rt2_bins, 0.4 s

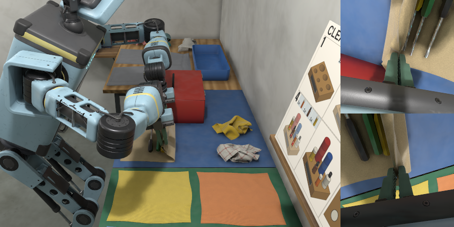R 444 -160 71, 20 0 -98, 98 1 20, 7. L 447 20 71, 18 -1 -98, -98 1 -18, 2. Base. Camera 473 -1208 769, 0 87 -48, 100 0 0

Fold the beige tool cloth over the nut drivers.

0 107 128 125 129 120 128 239 107 129 125 128 122 128 255 128 128 128
